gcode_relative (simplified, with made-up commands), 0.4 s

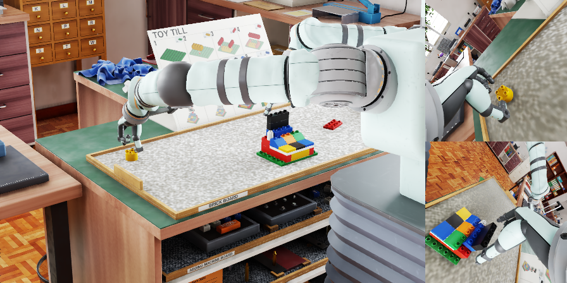R 502 -24 124, 4 -2 -100, -3 100 -2, 58, tips 13 -10 104, 13 86 105, 5 36 62. L 668 324 34, 0 0 -100, -100 -3 0, 29, tips 13 -11 91, 13 -68 91, 6 -36 62. Camera -785 1135 723, 75 -55 -37, -59 -81 1

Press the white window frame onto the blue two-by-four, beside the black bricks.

T1 G91 G1 X0.5 Y-26.0 Z14.0 A-0.1 B0.1 C-6.9 S50.3
T1 M100 (thumb) 0.1 2.3 0.3
T1 M100 (index) 0.0 -4.8 1.4
T1 M100 (middle) 0.0 -0.2 1.2
